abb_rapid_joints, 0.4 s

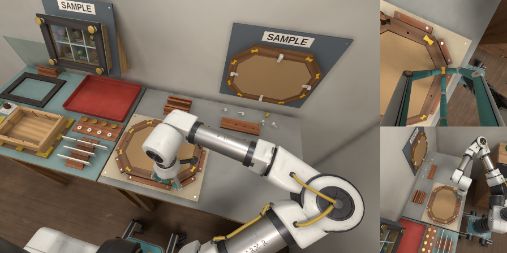R joints 137 49 -104 130 -67 85 85, 372 -122 890, 0 0 -100, -99 14 0, 17, tips 0 -16 199, 14 7 199, -11 6 199. Torso joints 172. Base. Camera 186 -238 1583, 53 13 -84, 25 -97 1
MoveAbsJ [137.1,49.3,-104.2,130.5,-66.7,85.4,85.3], vmax, fine, tool0;
g_MoveTo 16.6;
Set_thumb [0.0,-15.5,198.9];
Set_index [14.0,7.2,198.8];
Set_middle [-11.3,6.2,198.9];
Set_torso [172.1];
Set_base [0.0,0.0,0.0];

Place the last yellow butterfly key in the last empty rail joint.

MoveAbsJ [139.4,49.2,-102.8,128.9,-63.5,87.5,84.3], vmax, fine, tool0;
g_MoveTo 18.2;
Set_thumb [0.0,-15.8,198.9];
Set_index [13.8,8.2,199.4];
Set_middle [-13.8,7.4,198.9];
Set_base [0.0,0.1,0.0];
